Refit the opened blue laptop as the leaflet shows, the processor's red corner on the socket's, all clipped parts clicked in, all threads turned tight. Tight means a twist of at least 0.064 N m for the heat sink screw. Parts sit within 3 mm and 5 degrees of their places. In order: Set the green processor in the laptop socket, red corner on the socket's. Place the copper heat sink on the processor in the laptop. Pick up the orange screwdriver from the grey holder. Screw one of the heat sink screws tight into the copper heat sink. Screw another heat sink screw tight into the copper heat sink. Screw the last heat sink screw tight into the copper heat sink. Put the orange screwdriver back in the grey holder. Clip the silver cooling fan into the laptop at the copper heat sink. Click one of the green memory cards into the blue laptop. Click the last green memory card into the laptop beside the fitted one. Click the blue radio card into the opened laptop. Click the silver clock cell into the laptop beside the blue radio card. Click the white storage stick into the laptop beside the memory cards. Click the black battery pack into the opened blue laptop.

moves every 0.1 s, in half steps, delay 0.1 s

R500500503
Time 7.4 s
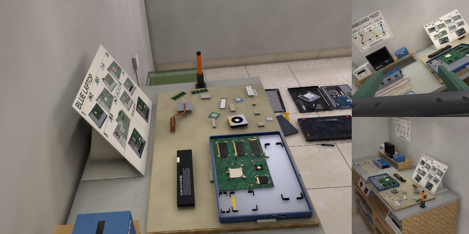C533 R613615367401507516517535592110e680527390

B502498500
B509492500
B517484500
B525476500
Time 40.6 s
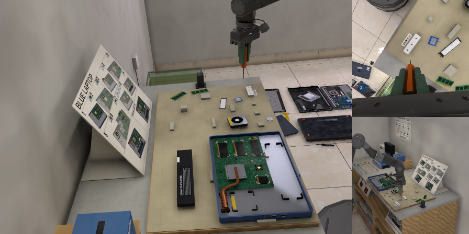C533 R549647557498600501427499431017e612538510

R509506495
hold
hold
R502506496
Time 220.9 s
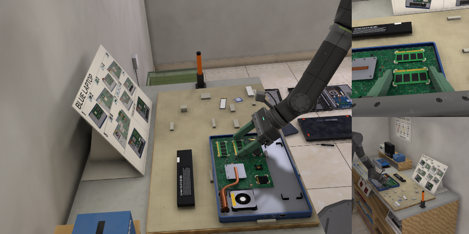C533 R528669461423563499499500600073e605543463

R506466524503498497468
R509470540505498493500
R512482553506498489500
R511488555505498488500
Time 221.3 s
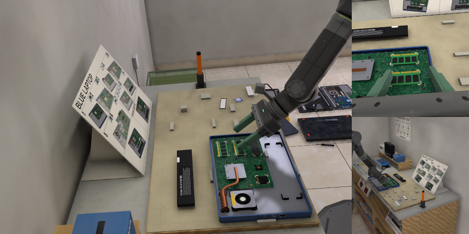C533 R529664466424565500499498600073e609539469

R509492553504498489500
R509494556502498493500
R513496560499494493500e511490552
R516496576498490494500e511492565
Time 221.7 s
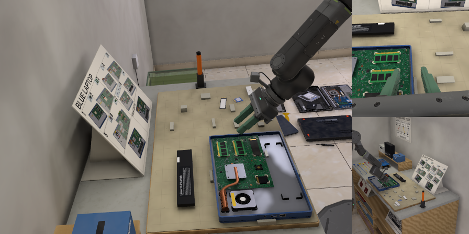C533 R530662478429571501497495600041e613535480

R517494595497486500500
R520498608496482501500
R519500616495480504500
R522504619495478504500
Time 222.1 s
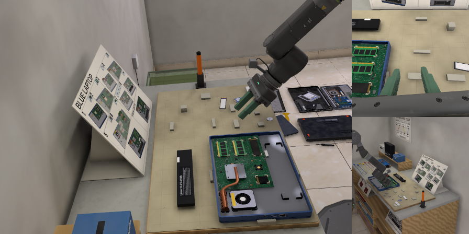C533 R534661498431572493487497599041e615534495

R522506619497478503500
R521510612497480505500
R520514605495484507500
R516516587497490505500
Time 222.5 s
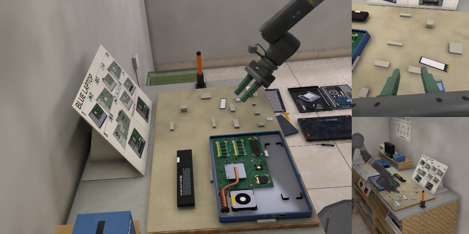C533 R538663524431569479470500596041e614538513

R511518565500496506500
R506512534500500506500
hold
hold
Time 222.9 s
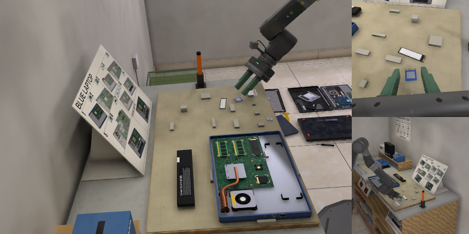C533 R541667539429565474466500594041e613543526

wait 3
R500498497
hold
R500500497
hold
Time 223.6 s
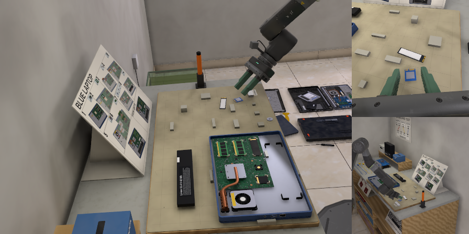C533 R540666538429565474466500594041e613543526

hold
R495510494
R488522489
R488526492
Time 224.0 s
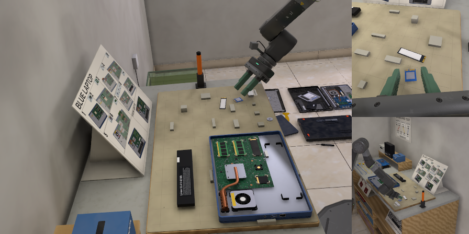C533 R540667538429565474466500594041e612544526

R493520495
R497516497500502500500
R500512497
hold
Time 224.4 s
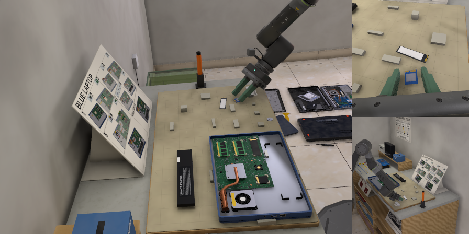C533 R538673537429565475467500594041e607547528

hold
hold
R502500499500500500460
hold
hold
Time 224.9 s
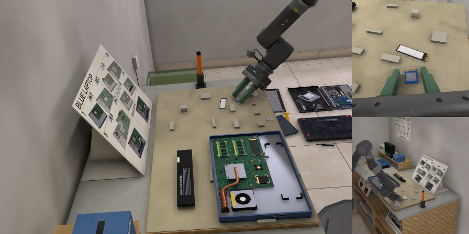C533 R538674537429566475467500594041e607547528

hold
hold
R502498499
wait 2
R501476489
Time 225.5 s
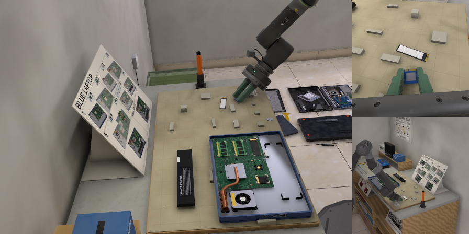C533 R538674537429566475467500594026e607547528

R502454472502504499500
R503452436503510495500
R502464405503512492500
R501474390502512490500
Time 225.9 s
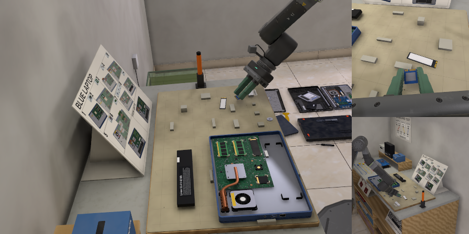C533 R538665527429568479472500596026e611541519

R502480387502512490500
R502486384502512493500
R502488384502512496500
R502492384502510496500
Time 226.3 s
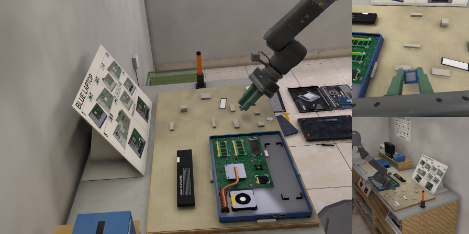C533 R538662502432572487481500598026e616534500

R502494384500508497500
R502496387500508500500
R503498388501508502500
R502498387501508504500
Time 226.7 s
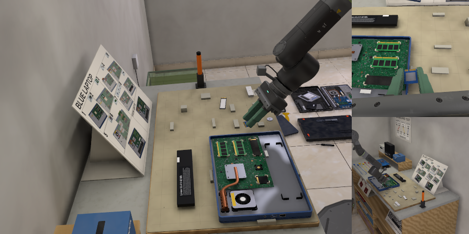C533 R538661476432573493488499599026e618532485

R500500385500508506500
R502504384498510507500
R502506384497510508500
R502508387497508508500
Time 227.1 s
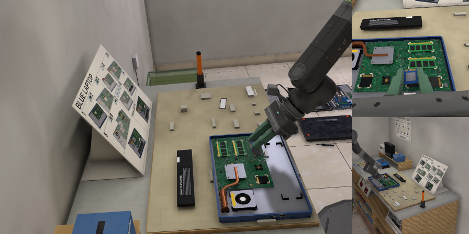C533 R538662450429570498496499600026e617534470

R501512395497506508500
R503516415498504507500
R503516436
R501510465498498501500
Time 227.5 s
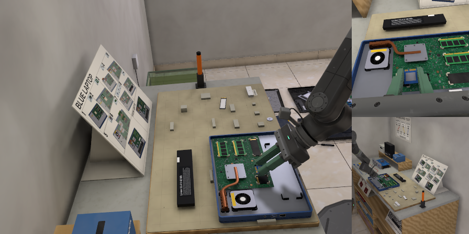C533 R538665429425566500500500600026e615540454

R499502490498498501500
R501498502
hold
hold
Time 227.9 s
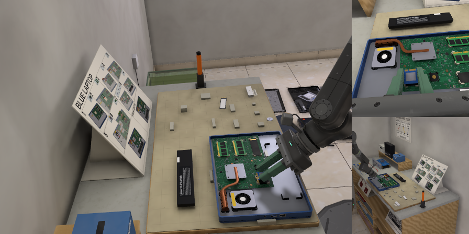C533 R538666426425566499500500600026e614541451

hold
R500500503
R501500504
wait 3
R501504502500502500500
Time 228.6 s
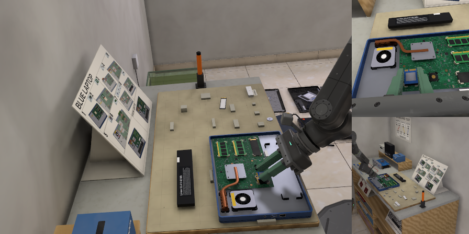C533 R538666426425566499500500600026e614541451

R503510500
R502512499
R500510500
R501508502
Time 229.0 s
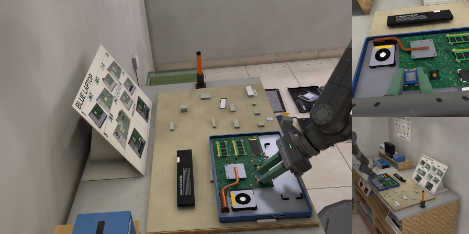C533 R538668426425566500500500600026e613543449

R501508502
R498510501
R498512501
hold
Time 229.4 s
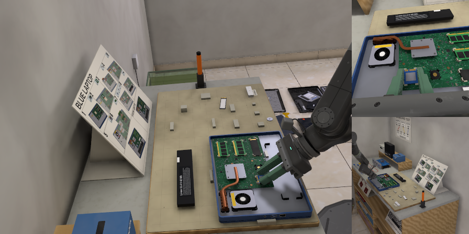C533 R538669426424565500500500600026e612544448

hold
R500506503500502497510
R501502502500502497507
R501500502
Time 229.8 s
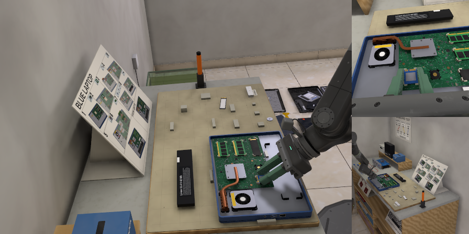C533 R538669426424565501501500600026e612544448

hold
hold
hold
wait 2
R506480516498502501500
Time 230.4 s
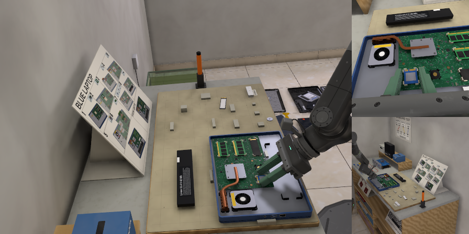C533 R538669426425566501501500600033e612543449

R512464538497506503500
R524466572497516503500
R533478601497524500500
R539486617499528498500
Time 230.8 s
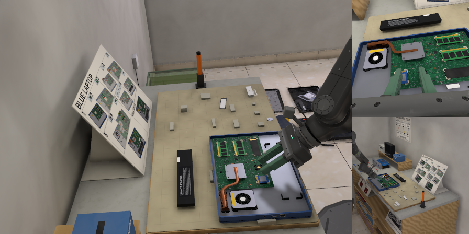C533 R541664435424565504507502600033e617539454

R540492624499530498500
R540498624499532498500
R540500624500534497500
R540502624502534499500
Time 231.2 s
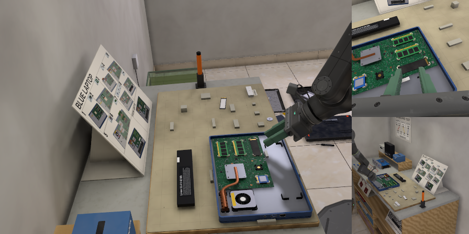C533 R549662461428566520529503596033e620534465

R539506623502536499500
R539512617500536497500
R537514609500534497500
R528518587502528496500
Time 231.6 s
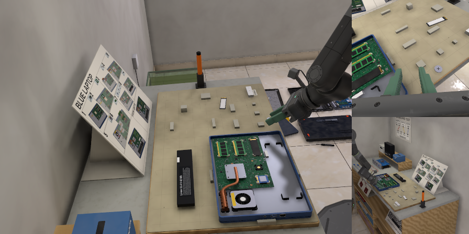C533 R558663487436567537553503585033e620533473

R520520562502520496500
R511512533503512497500
R505504512
hold
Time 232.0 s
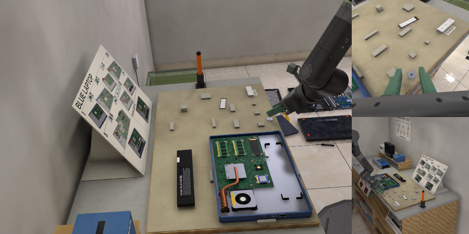C533 R562667501444568547565501576033e615534477

hold
R495512504
R491524508
R489526509
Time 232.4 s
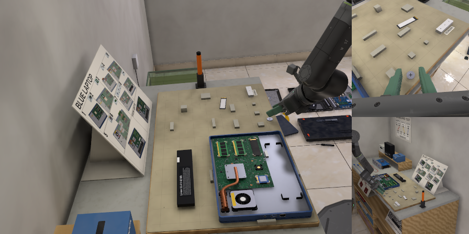C533 R562668502445568548565500576033e613535477

R494522505
R500518503
R501512502
R501506502
